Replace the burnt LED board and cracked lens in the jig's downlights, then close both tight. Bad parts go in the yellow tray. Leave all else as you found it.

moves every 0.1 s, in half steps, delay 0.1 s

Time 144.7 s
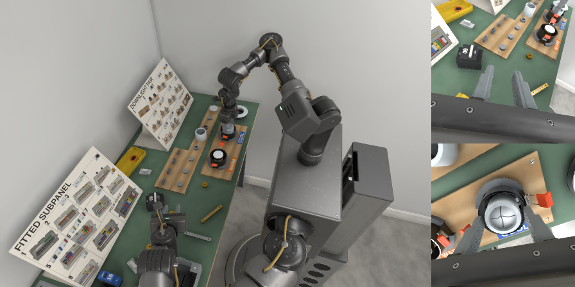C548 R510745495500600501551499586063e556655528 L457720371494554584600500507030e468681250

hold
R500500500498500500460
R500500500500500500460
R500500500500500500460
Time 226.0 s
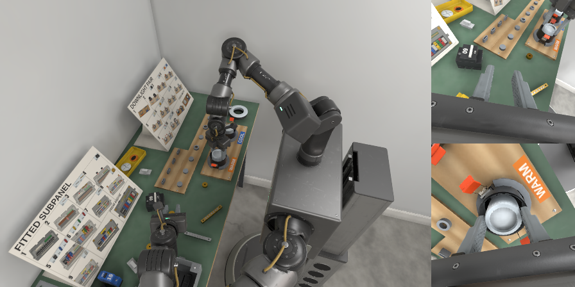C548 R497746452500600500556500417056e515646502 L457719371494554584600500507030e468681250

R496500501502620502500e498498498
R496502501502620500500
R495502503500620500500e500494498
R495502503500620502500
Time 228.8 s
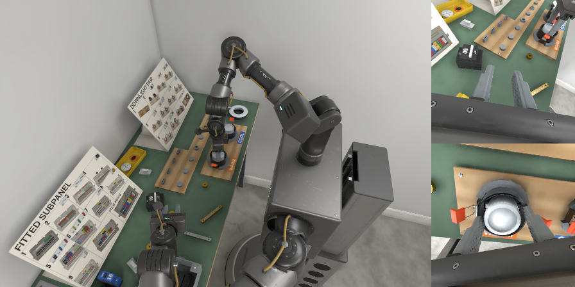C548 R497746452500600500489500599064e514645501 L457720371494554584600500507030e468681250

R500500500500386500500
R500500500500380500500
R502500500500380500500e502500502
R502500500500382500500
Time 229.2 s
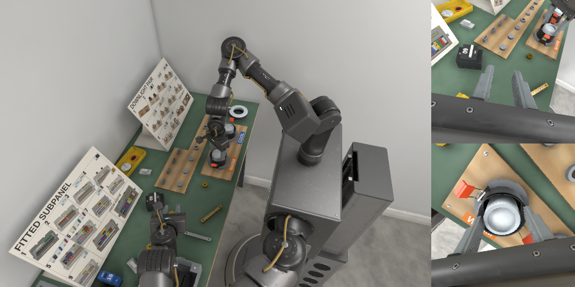C548 R497746452500600500422500563064e514646502 L457720371494554584600500507030e468681250

R500500500500382500500
R500500500500382500500e500500500
R500500500500380500500
R500498500500380500500
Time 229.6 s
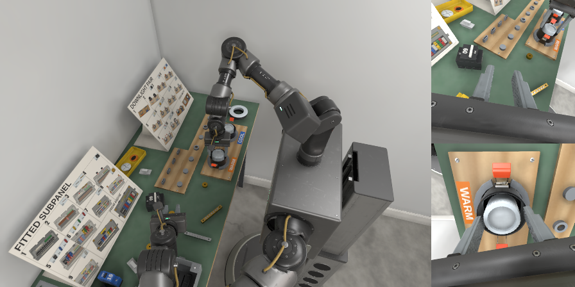C548 R497746452500600500401500485064e514646502 L457720371494554584600500507030e468681250

R500498500500382500500e500500500
R500500502500382500500
R500500500500382502500
R500500500500380502500e502500500
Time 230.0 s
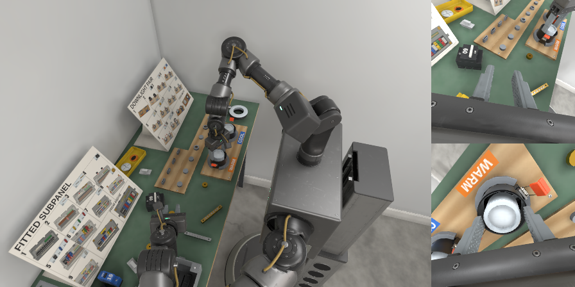C548 R497746452500600500445500416064e514646502 L457720371494554584600500507030e468681250

R500498500502382500500
R500498500502382500500
R500500500500382500500e500502500
R500500500500380500500
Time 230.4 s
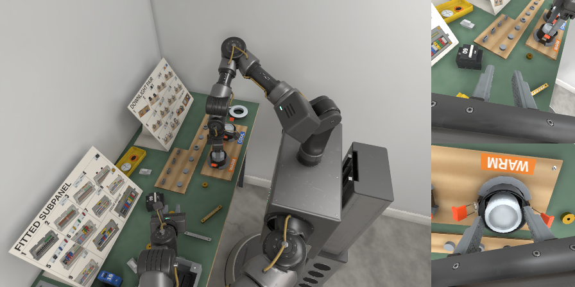C548 R497746452500600500525501403064e514646502 L457720371494554584600500507030e468681250

R500500500500382500500
R502500500500380500500e502500500
R500500500500382500500
R500498500500382500500
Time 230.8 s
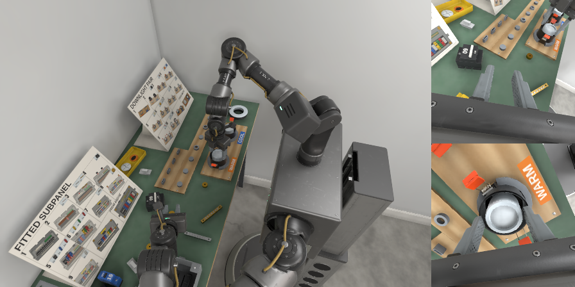C548 R497746452499600500589501454064e514646502 L457720371494554584600500507030e468681250

R500500500500380500500e500502500
R500500500500380500500
R500500500500382500500
R500500500500382500500e500500500
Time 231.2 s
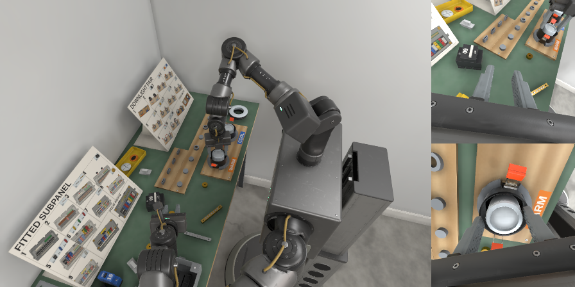C548 R497746452500600500594500535064e515647503 L457720371494554584600500507030e468681250

R500500500500382500500
R500498500502390500500
R502498500502428500500
hold
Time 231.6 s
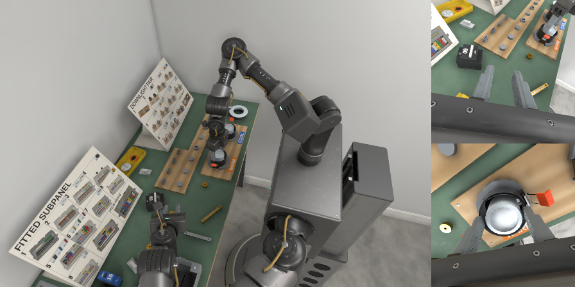C548 R497746452499600500542500591064e514647502 L457720371494554584600500507030e468681250

hold
hold
R500500500500500500460
R500500500500500500460
R500500500500500500460
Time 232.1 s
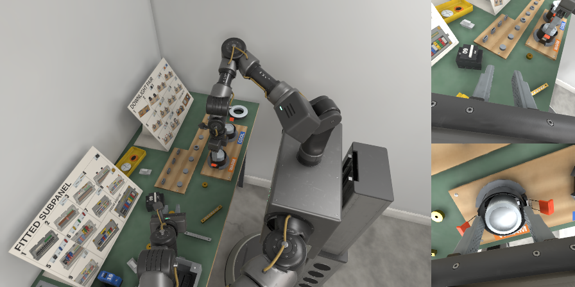C548 R497746452499600500536500593057e514647502 L457720371494554584600500507030e468681250

R500500500500500500490
R500500500500524500490
R500500500498566500490e502496498
R500500500498600500500
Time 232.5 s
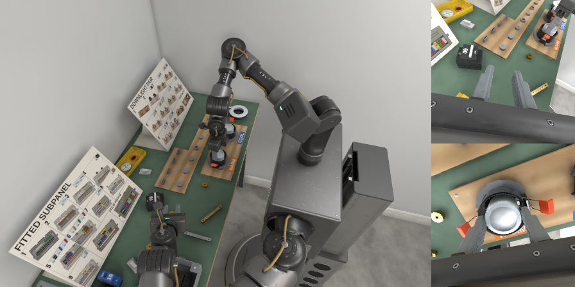C548 R497746452500600501547500588056e514647502 L457720371494554584600500507030e468681250

R500500500500610500500
R498502500500612500500
R498502500500614502500e500498500
R498502500500616502500
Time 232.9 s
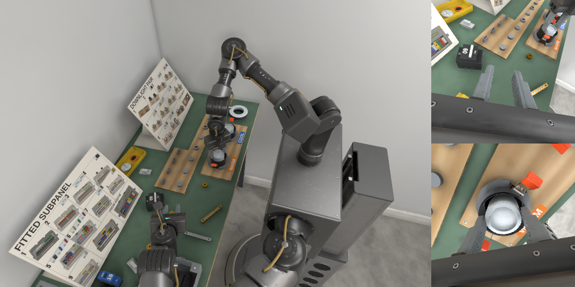C548 R497746452500600501595500531056e514647502 L457720371494554584600500507030e468681250

R498500500500614502500
R498500500500614502500e502498502
R498500500500614502500
R496500499500612502500e500496498
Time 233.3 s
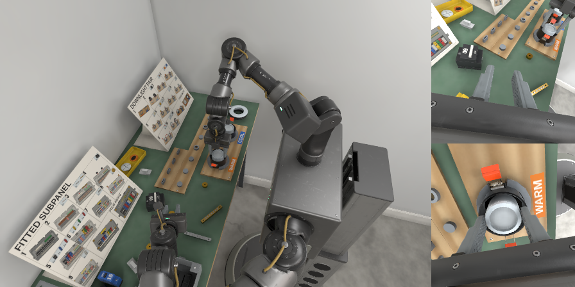C548 R497746452500600500588500453056e514646502 L457720371494554584600500507030e468681250

R496500499500614502500
R496502501500614502500
R496502501500614502500e500496498
R496502501502614502500
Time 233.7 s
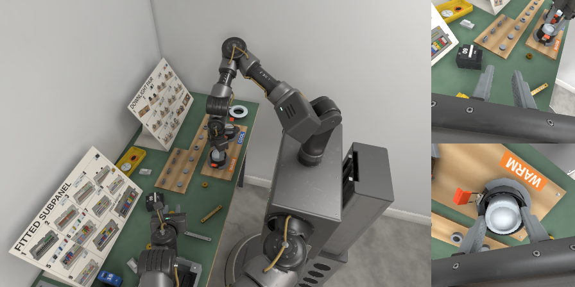C548 R497746452500600500529500404056e515646502 L457719371494554584600500507030e468681250

R496502501502614502500
R495502503502614502500
R495502503500614500500e500498500
R495502503500614500500
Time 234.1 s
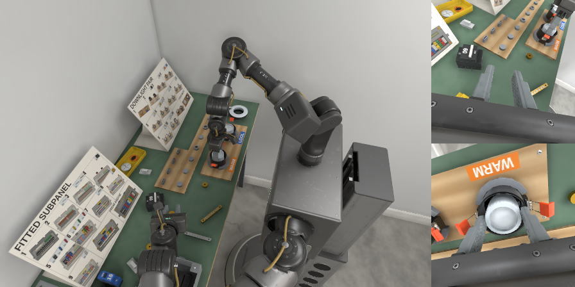C548 R497746452500600500451500413056e514646502 L457720370494554584600500507030e468681250

R497502504502612502500
R497502504502612502500e499498496
R497502504500614500500
R497502504500616500500
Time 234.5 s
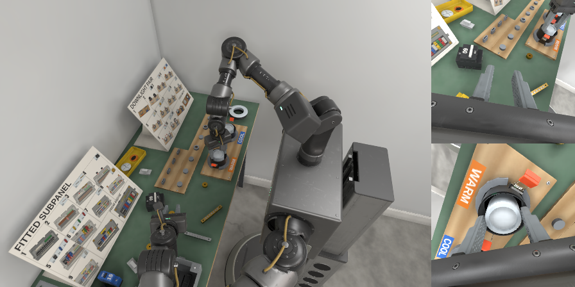C548 R497746452500600500404500473056e514645502 L457720370494554584600500507030e468681250

R497502504502616502500e498498498
R497502504502592502500
R498502502500552502500
hold
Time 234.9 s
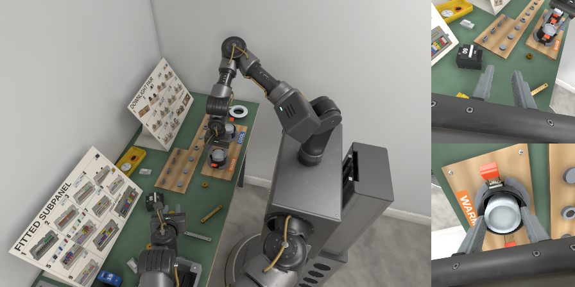C548 R497746452500600500408500539056e514645502 L457720371494554584600500507030e468681250

hold
hold
R496500501500504500514
hold
hold
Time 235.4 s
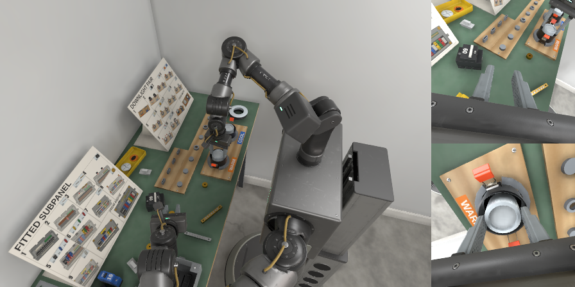C548 R497746452500600500409500541056e514645502 L457719371494554584600500507030e468681250

hold
hold
hold
R504488503500506500500
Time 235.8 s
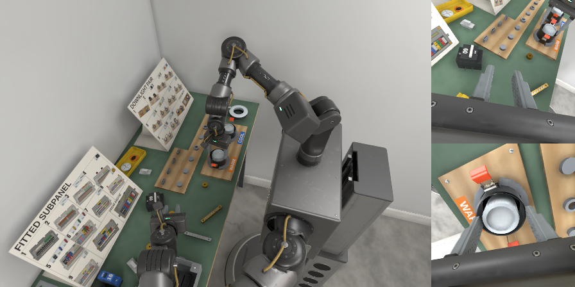C548 R497746452500600500410500543070e514645502 L457720371494554584600500507030e468681250

R505466509500514500500
R511454534500520500500
R523460570500526500500e579476553
R535478599500528500500e600496572
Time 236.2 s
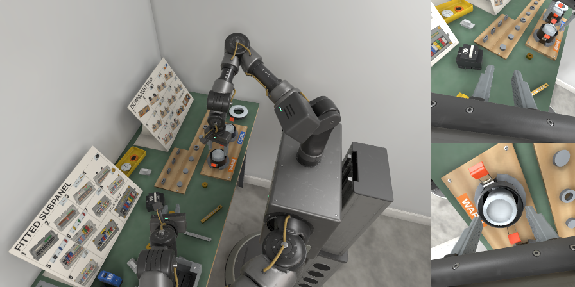C548 R498739457500600500415500552070e524641507 L457720370494554584600500507030e468681250

R539492611500528500500e610512576
R539498615500528500500e613522568
R537500613500528500500e614526560
R537500611502528500540
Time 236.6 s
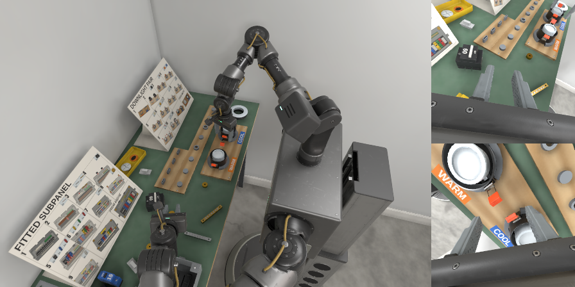C548 R506738479499600500427500568070e547644522 L457720371494554584600500507030e468681250

R539498613502530500500
R537498613502532500500
R539500613502532498500
R537500613502534498500e580534517
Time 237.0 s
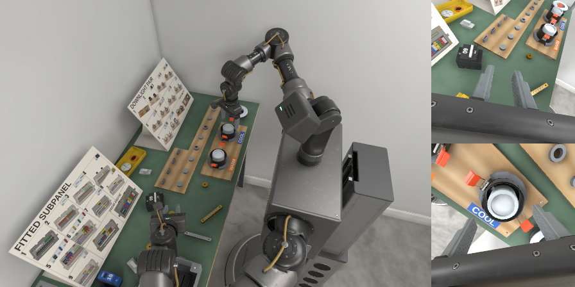C548 R514737502499600500443500582104e568653529 L457720371494554584600500507030e468681250

R535500613502534500500e573534511
R535498611502534500500e560524505
R536498609502532498500e548516503
R532502596502528498500e534510501
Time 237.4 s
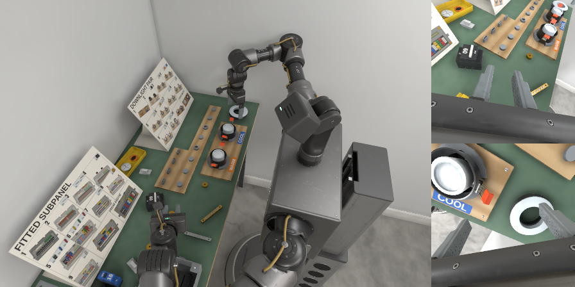C548 R521737524499600499464500593110e581659531 L457720371494554584600500507030e468681250

R523512572502522498500e520510501
R513512545502512500500e510506500
R505506521
hold
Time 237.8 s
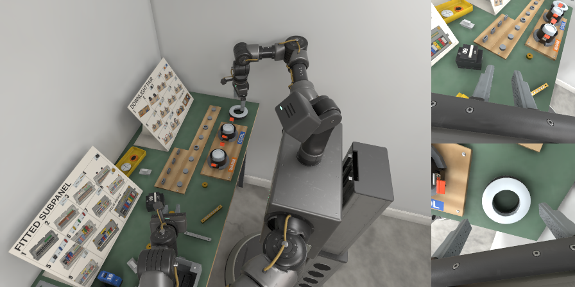C548 R526739537499600499476501597110e585660531 L457720371494554584600500507030e468681250

hold
hold
hold
R498520500
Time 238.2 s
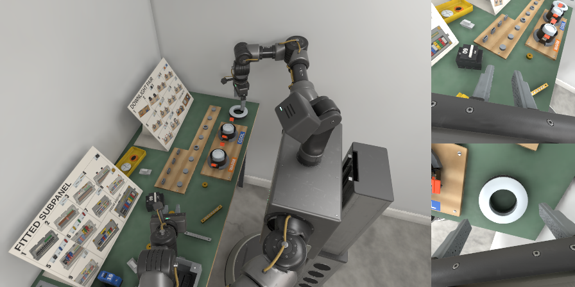C548 R526739537500600500476500597110e585660531 L457720371494554584600500507030e468681250

R500540500e495520503
R500554502e493532505
R502556502500502500500e497528504
R502548502e496520501
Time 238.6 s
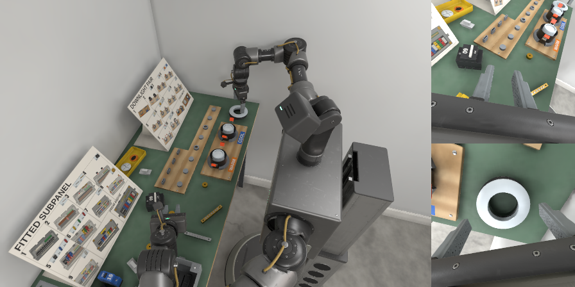C548 R525747537500600500476500597110e583665532 L457719371494554584600500507030e468681250

R500536500e498516502
R498528498e498512502
R500526498e498512502
R502516500
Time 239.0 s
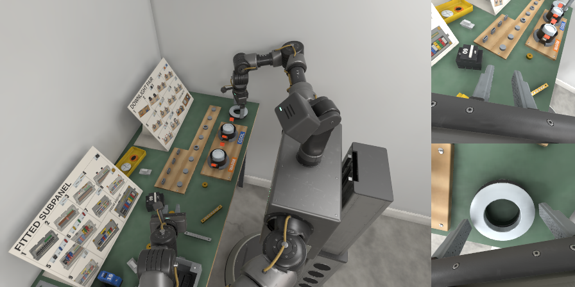C548 R526755537500600500477500597110e582667532 L457720371494554584600500507030e468682250

hold
R500500500
R500500500500500500460
R498500500500500500460
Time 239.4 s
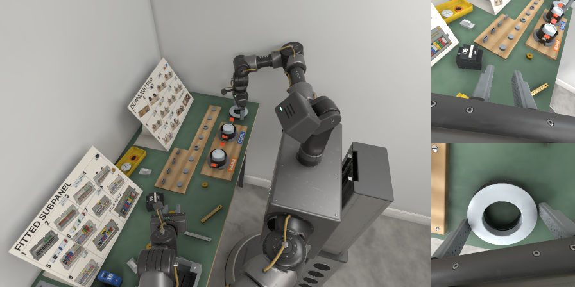C548 R526756538500600500477500597110e583668532 L457720371494554584600500507030e468681250

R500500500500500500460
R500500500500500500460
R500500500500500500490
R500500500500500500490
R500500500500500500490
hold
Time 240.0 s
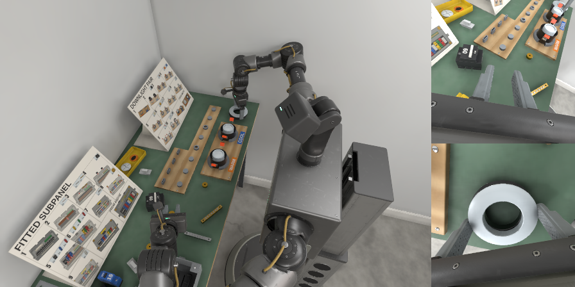C548 R526757538500600500477500597102e582668532 L457720371494554584600500507030e468681250

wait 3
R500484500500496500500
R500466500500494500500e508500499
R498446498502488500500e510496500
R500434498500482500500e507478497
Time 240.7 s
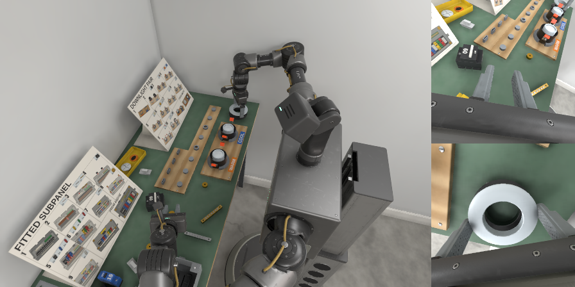C548 R526751538499600500472499596102e584668532 L457720371494555584600500507030e468682250

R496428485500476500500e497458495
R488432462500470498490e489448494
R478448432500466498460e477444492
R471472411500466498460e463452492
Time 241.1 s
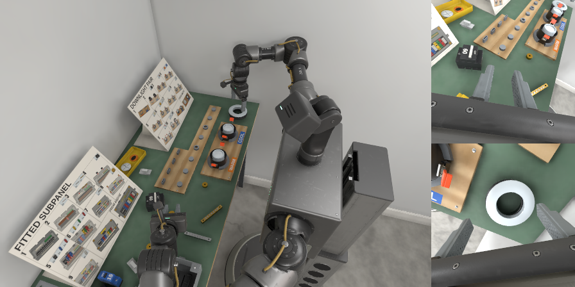C548 R523738530499600501454499589093e582658531 L457720371494554584600500507030e468681250

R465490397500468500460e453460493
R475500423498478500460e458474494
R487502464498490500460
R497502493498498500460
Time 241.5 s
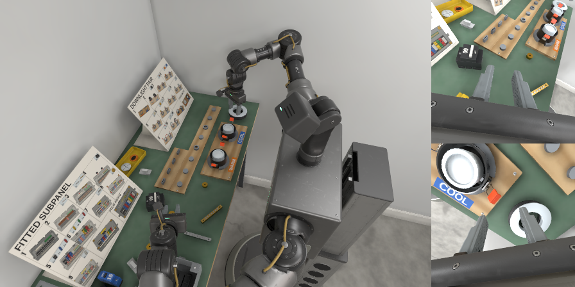C548 R518736516500600501440499580037e575652529 L457720370494554584600500507030e468681250

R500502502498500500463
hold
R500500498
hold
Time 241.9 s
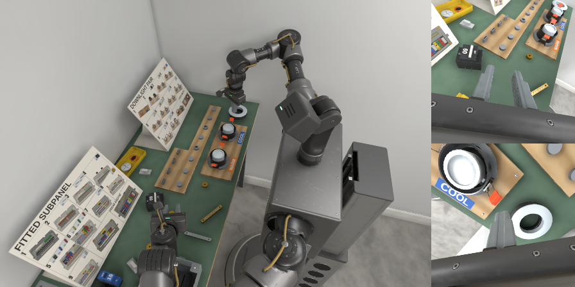C548 R518736516500600500440500580000e575652529 L457720371494554584600500507030e468681250

hold
hold
R507500519500510500500
R512502540500520500500
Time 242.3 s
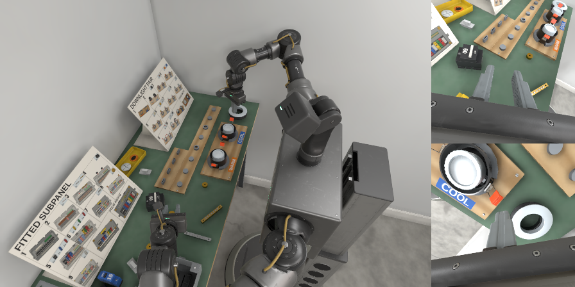C548 R519736517500600500442500581000e575653530 L457720371494554584600500507030e468681250

R517502557500530500500
R520504566500534500540
R520502570500534500540
R520504568500534500540e524512502
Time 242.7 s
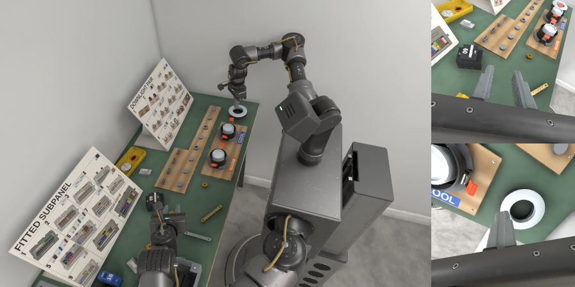C548 R522737530500600499461501592009e581657531 L457720371494554584600500507030e468681250

R516510555502528500540
R512514538502520500540
R507512521502512500540
R503504509502504500540
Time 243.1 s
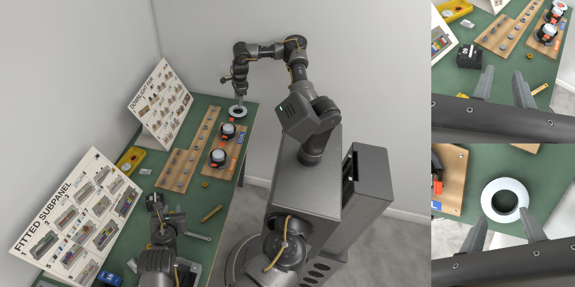C548 R525739538500600500476500597066e583659531 L457720371494554584600500507030e468681250

R500500500500500500540
R498500498500500500529
hold
R500500500
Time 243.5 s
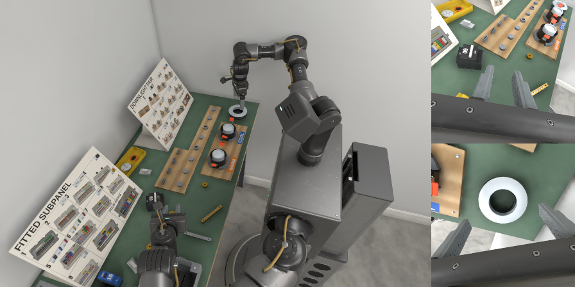C548 R525739538500600500476500597110e583659531 L457720371494554584600500507030e468681250

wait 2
R500518500
R500540500e497522504
R500556500e495534505
R500556500
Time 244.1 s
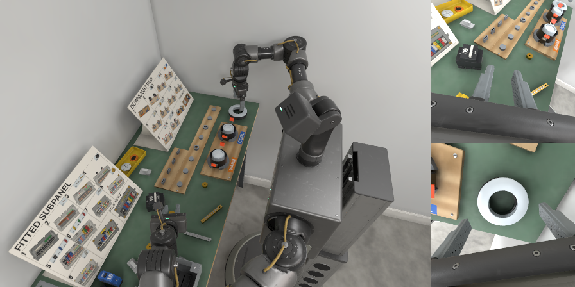C548 R525745538500600500476500597110e583663531 L457720371494554584600500507030e468681250

R500546500
R500536500
R500528498
R500524498e500518502
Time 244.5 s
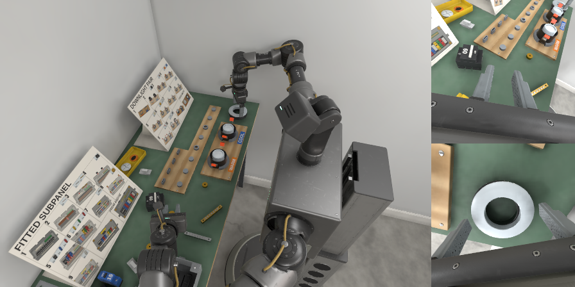C548 R525754538500600500476500597110e582666532 L457720371494554584600500507030e468681250

R500516500
hold
hold
hold
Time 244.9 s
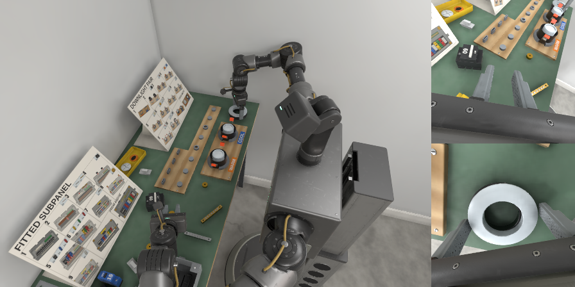C548 R525757538500600500476500597110e582668532 L457720371494554584600500507030e468681250

R500498500500500500460
R500500500500500500460
R500500500500500500460
R500500500500500500490
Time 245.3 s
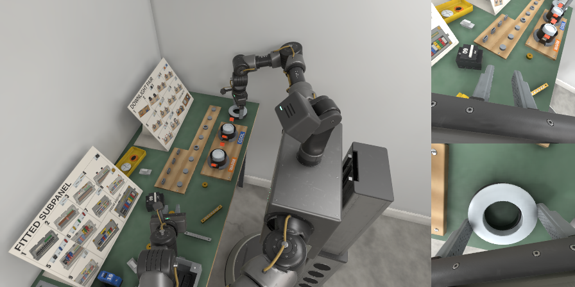C548 R525756538500600500476500597101e582668532 L457720371494554584600500507030e468681250

R500500500500500500490
R500500500500500500490
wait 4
R500484500500496500500
R500464500500492500500
R500438498500486500500
R499422494500480500500e505472497
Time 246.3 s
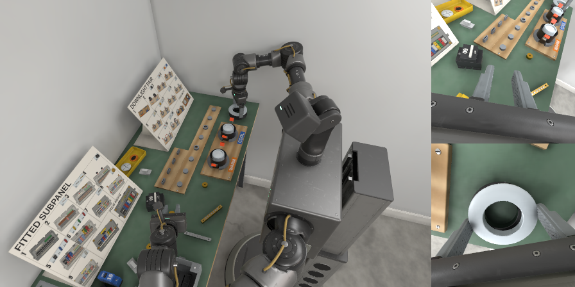C548 R525752538500600500473500596101e583667532 L457720371494554584600500507030e468681250

R492422472500470500500e497452493
R482432447500464500500e487442492
R474456419500464498500e475448492
R469480400500468498500e458458494
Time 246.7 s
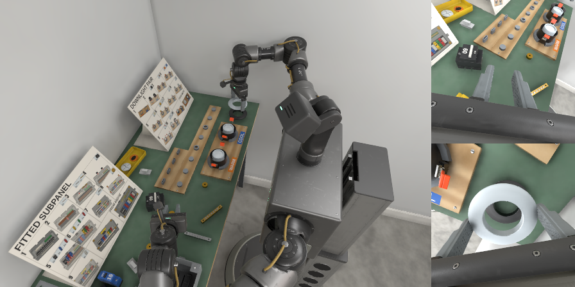C548 R523737531499600500453499588101e581657531 L457720371494554584600500507030e468681250

R466496392500470500500e449464492
R466500392498468500500e443464491
R467500390498468500500e429462485
R467500390498468500500e420462480
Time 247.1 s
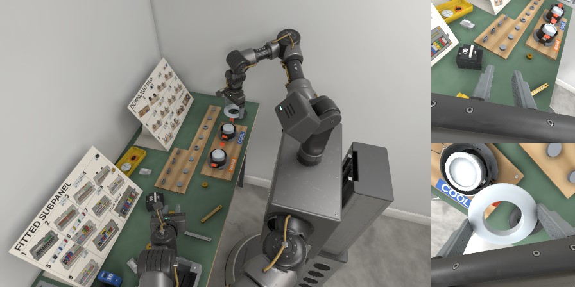C548 R516736510500600501435499576101e569649528 L457720371494554584600500507030e468681250

R465500389498468500500
R465500389498470500500e409480476
R464500391498470502500
R465502389498468502500
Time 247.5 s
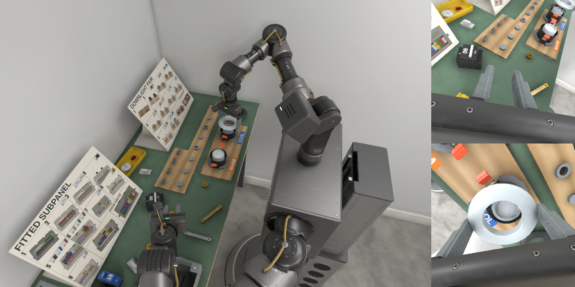C548 R509736488500600501420499560101e550643523 L457720371494554584600500507030e468681250

R465502389498468500500
R465500387498468500500
R466500392498470500500e400478430
R469502400498474500500e410482429
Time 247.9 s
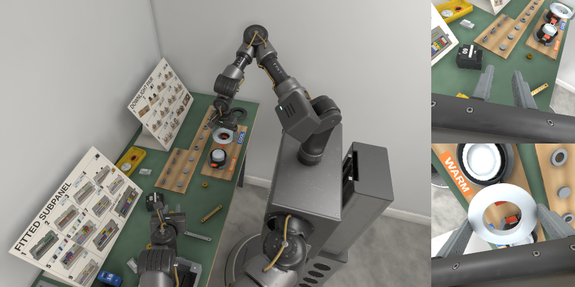C548 R502736466500600501409500541101e529639510 L457720371494554584600500507030e468681251

R477512424498480500500e430496443
R484522449498486502500
R492528476498492502500
R497526493
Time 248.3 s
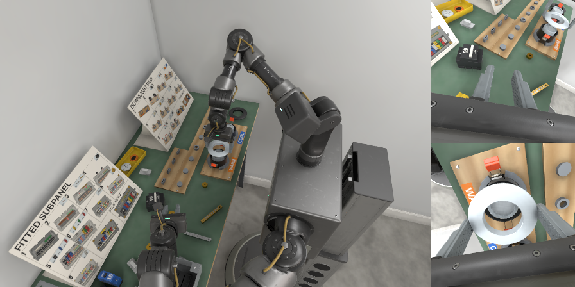C548 R498739452500600500404500528101e517640501 L457720370494554584600500507030e468681250

R500516500500500500500
R502506500
hold
hold
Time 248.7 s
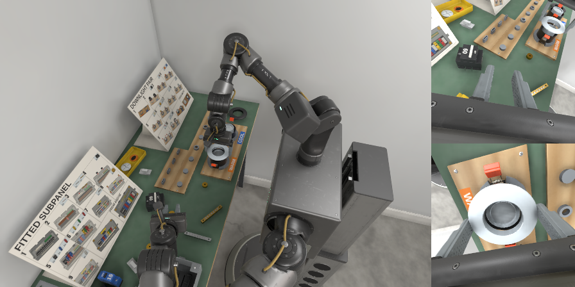C548 R498742452500600500404500528101e516641501 L457720371494554584600500507030e468681250

hold
hold
R500510502
R498520502
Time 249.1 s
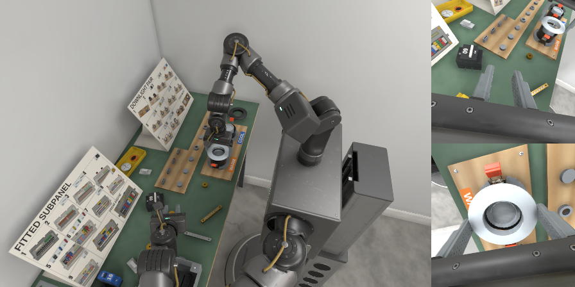C548 R498742452500600500404500528101e516642502 L457720371494554584600500507030e468681250

R498524500
R500520500
R500518500
R500518500
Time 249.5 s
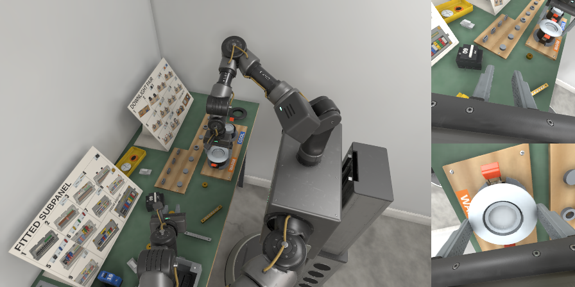C548 R497746452500600500404500528101e514646502 L457720371494554584600500507030e468681250

R500520500
R500526500
R500526502
R500524502
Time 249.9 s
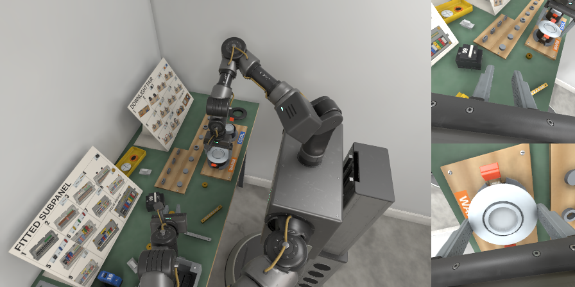C548 R497747452499600500404499529101e514646502 L457719370494554584600500507030e468681250

R500514502
R502504502
R502494502
R500488502
